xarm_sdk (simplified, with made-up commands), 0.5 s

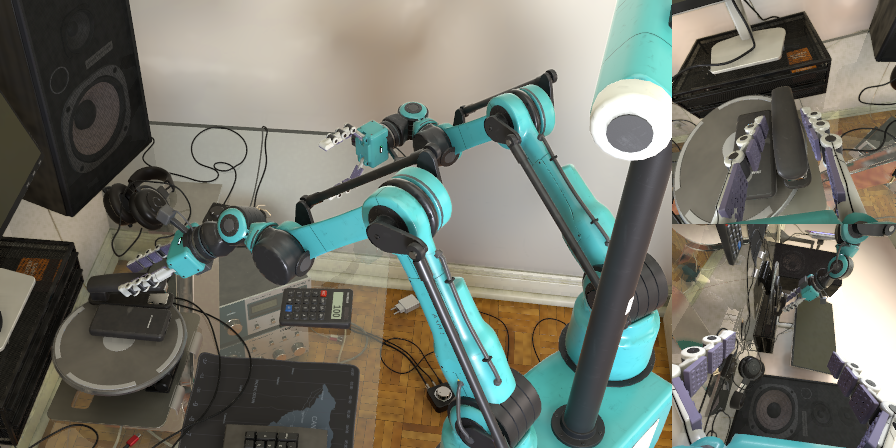R 679 -96 891, 7 100 -1, 7 1 100, 116. L 710 360 899, 64 51 -58, 63 -78 0, 47. Camera -420 972 2190, 51 -52 -69, -71 -71 0
right.set_servo_cartesian([679.3, -96.1, 890.8, 90.7, -3.9, 176.2])
right.set_gripper_position(850)
left.set_servo_cartesian([709.9, 359.8, 898.9, 179.7, -54.9, 39.2])
left.set_gripper_position(344)

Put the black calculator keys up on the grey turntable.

right.set_servo_cartesian([679.2, -96.1, 890.9, 90.7, -3.9, 176.1])
left.set_servo_cartesian([681.5, 286.4, 945.5, 180.2, -53.4, 39.3])
left.set_gripper_position(513)
